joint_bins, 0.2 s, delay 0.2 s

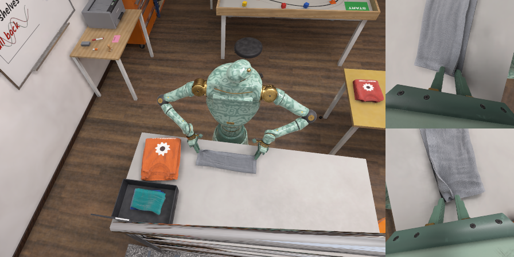R joints 22 68 -56 127 -153 49 -46, 361 -225 29, 38 40 -83, 91 -1 42, 26. L joints 39 70 -79 131 35 -52 -1, 351 220 28, 44 -33 -84, -89 0 -46, 25. Torso joints 346. Base. Camera 1208 56 1766, -51 -18 -85, -19 98 -9

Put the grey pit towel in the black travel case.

142 133 131 136 144 151 121 126 140 140 131 138 162 120 118 94 128 128 128 128
